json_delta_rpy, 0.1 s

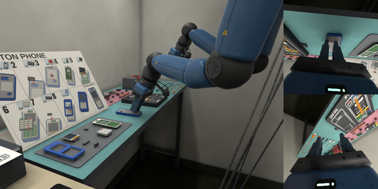R 494 -303 160, 41 -9 -91, 51 85 15, 58. L 521 5 28, 43 2 -90, -3 100 0, 17. Base. Camera 97 620 284, 52 -82 -25, -84 -54 1

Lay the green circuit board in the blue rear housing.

{"left": {"position": {"x": -0.2, "y": 0.9, "z": 7.7}, "grip": 0.28}}
